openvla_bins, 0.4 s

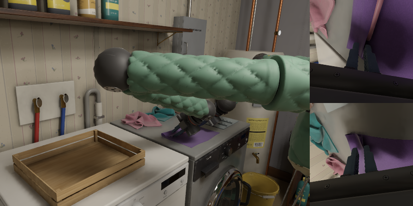R 234 113 1254, -55 54 63, 48 83 -29, 13. L 100 144 1116, -55 54 63, 48 83 -30, 13. Base. Camera 449, 4 -97 -26

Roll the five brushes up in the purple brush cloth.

137 130 121 124 129 126 29 137 131 120 126 129 124 29 128 128 128
